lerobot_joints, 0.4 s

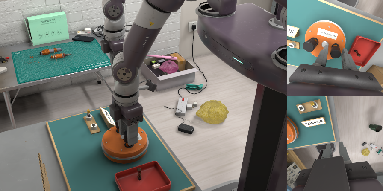R joints 12 29 31 105 0 15 -13, 391 -262 152, -1 0 -100, 1 -100 0, 26. L joints -24 47 33 73 -1 27 31, 459 16 94, 0 0 -100, -12 99 0, 42. Torso joints 818. Base. Camera 717 758 755, -32 -77 -56, -92 39 -1
{"right_j1.pos": 12.4, "right_j2.pos": 29.5, "right_j3.pos": 30.7, "right_j4.pos": 104.5, "right_j5.pos": -0.3, "right_j6.pos": 15.5, "right_j7.pos": -12.8, "right_grip.pos": 27, "left_j1.pos": -23.5, "left_j2.pos": 46.8, "left_j3.pos": 32.9, "left_j4.pos": 73.3, "left_j5.pos": -0.6, "left_j6.pos": 26.7, "left_j7.pos": 30.8, "left_grip.pos": 45, "t1.pos": 817.8, "forward.pos": 0.0, "left.pos": 0.0, "turn_left.pos": 0.0}

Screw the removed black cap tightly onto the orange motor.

{"right_j1.pos": 12.4, "right_j2.pos": 29.5, "right_j3.pos": 30.7, "right_j4.pos": 104.5, "right_j5.pos": -0.3, "right_j6.pos": 15.5, "right_j7.pos": -12.8, "right_grip.pos": 27, "left_j1.pos": -23.5, "left_j2.pos": 46.5, "left_j3.pos": 33.1, "left_j4.pos": 73.5, "left_j5.pos": -0.5, "left_j6.pos": 26.5, "left_j7.pos": 86.8, "left_grip.pos": 45, "t1.pos": 817.8, "forward.pos": 0.0, "left.pos": 0.0, "turn_left.pos": 0.0}
